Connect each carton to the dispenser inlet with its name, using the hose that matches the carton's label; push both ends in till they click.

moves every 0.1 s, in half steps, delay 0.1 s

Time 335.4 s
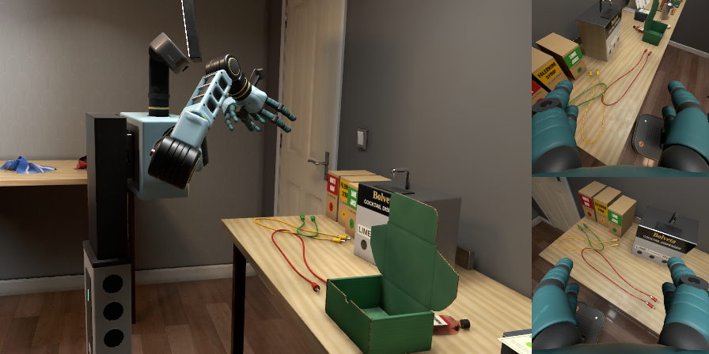C510 R501524603555561558576493435112t519434631i519566631m481566631r481434631e451540517 L480536717557554439430494429112t519566631i519434631m481434631r481566631e402567755

R497500499 L497498499
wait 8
R497498499t500501500i500499500m500499500r500501500 L498500501t500499500i500501500m500501500r500499500
R502496499500496500500t500512500i500488500m500488500r500512500 L502506508500496500500t500488500i500512500m500512500r500488500
R507496500502490499500 L508514518499492498500i500512500m500512500r500488500
R517506502503482501500t500511500i500489500m500489500r500511500 L516526537501486497500t500489500i500511500m500511500r500489500
R527524503504474500500t500511499i500490499m500490499r500510499 L527538556500480496500t500489500i500511500m500511500r500489500
R536552507505466501500t500511500i500489500m500489500r500511500 L540552578500470496500t500489497i500511499m500511499r500489499
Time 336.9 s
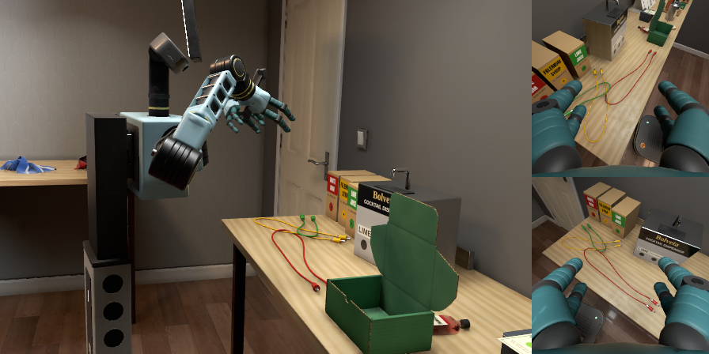C510 R503524603551560562580494440090t519447631i519553632m481553632r481447632e452541517 L482538721560554441433494426091t519553631i519446631m481446631r481554631e401568754

R543580507505460501500t500511500i500489500m500489500r500511500 L547564595500464496500t500489493i500511495m500511495r500489495
R546608508506458503500t500512500i500489500m500489500r500511500 L552570604500460493500t500486485i500511488m500511488r500489488
R546624508506458503500t500512500i500489500m500489500r500511500 L553574608502458492500t500485483i500517482m500517482r500483482
R542622506505462504500t500510500i500489500m500489500r500511500 L555576609503458494500t500488487i500514485m500514485r500486485
R537610504504466502500t500505500i500495500m500495500r500505500 L554574607503458494500t500492491i500511488m500511488r500489488
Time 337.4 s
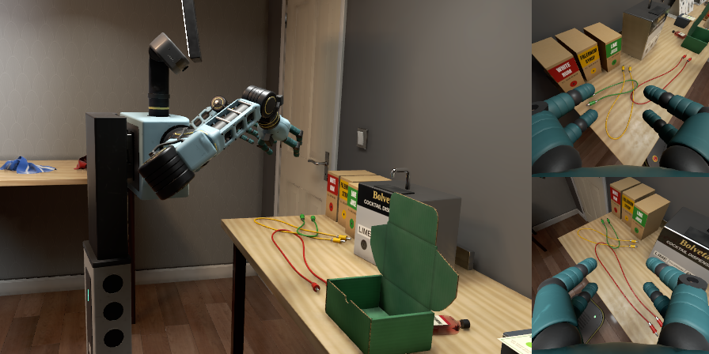C510 R512543606529558576594498466056t519466631i519538631m481538631r481462631e447546517 L493552741575550458453496412048t519531615i519466619m481466619r481534619e395573753

R527584503501474502500t500503500i500495500m500495500r500505500 L548566597501462495500t500497497i500504495m500504495r500496495
R517560502500482500500t500503499i500496499m500496499r500504499 L541558585501466495500t500498498i500502497m500502497r500498497
R507534500t500509498i500487497m500487497r500513497 L530542564502474496500i500501500m500501500r500499500
Rt500503499i500496499m500496499r500504499 L519530545502480496500t500496498i500505498m500505498r500495498e507514492
Rt500497501i500501501m500501501r500499501 L509516525t500499500i500502499m500502499r500498499
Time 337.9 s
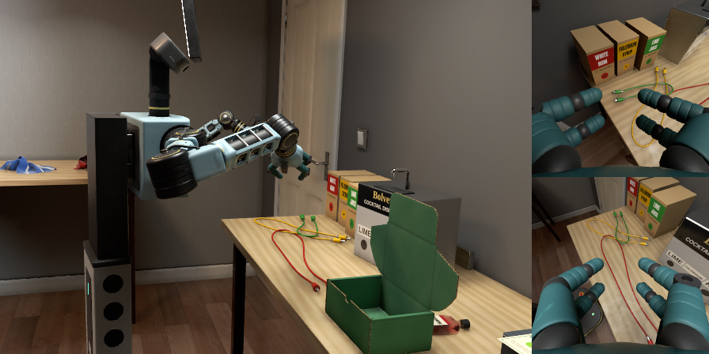C510 R517558607516557581598500481037t519474630i519527630m481527630r481473630e450546517 L503564759584548477474498403035t519525609i519474611m481474611r481526611e394577750

Rt500495501i500504501m500504501r500496501 Lt500496498i500505497m500505497r500495497
Lt500501500i500499499m500499499r500501499
Lt500502501
hold
hold
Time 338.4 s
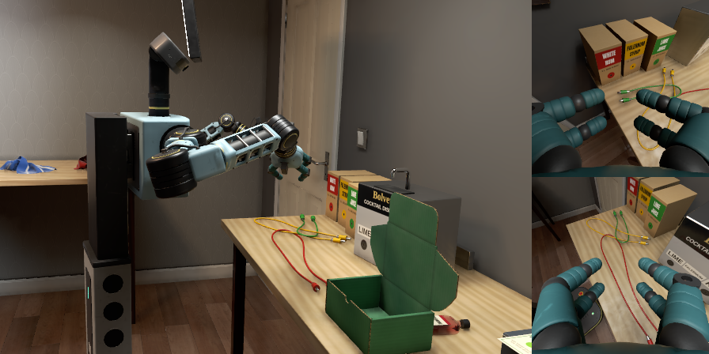C510 R517558607516557580598500481044t519470631i519530631m481530631r481470631e450546517 L504566762586548480478499402032t519524609i519476609m481476609r481524609e395578750

hold
hold
R497498499 L496496498
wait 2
R497498499
hold
R497498499
hold
B499497496
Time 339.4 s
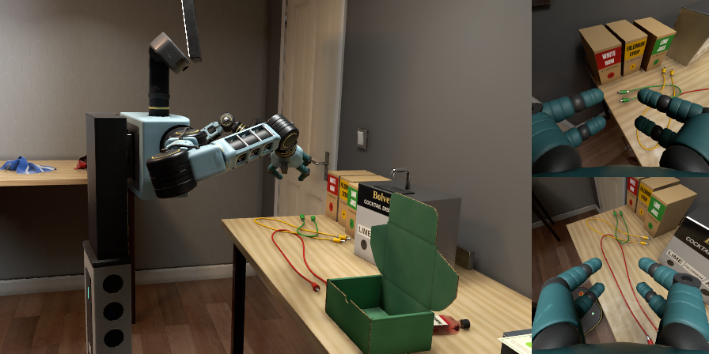C510 R517558607516557580598500481044t519470631i519530631m481530631r481470631e450546517 L504565762586548480478499402033t519525610i519475609m481475609r481525609e395578750

B498487486
B495473471
B493460458
R503504482503500501500 B490451447
R499502487 B489445441
